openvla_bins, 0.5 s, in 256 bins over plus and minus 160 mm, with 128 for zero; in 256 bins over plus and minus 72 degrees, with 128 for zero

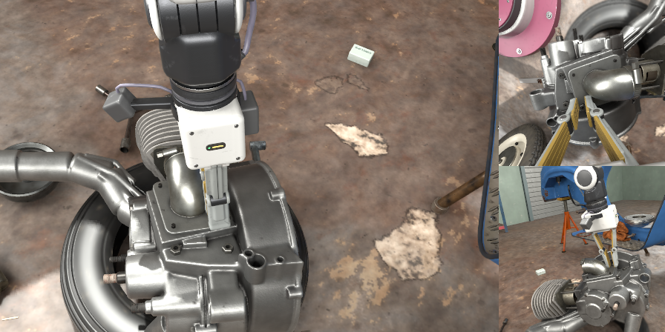R -40 53 628, 2 71 71, -22 -68 69, 14. Camera 871, 10 -60 -79

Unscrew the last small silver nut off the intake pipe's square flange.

131 130 127 127 95 100 49
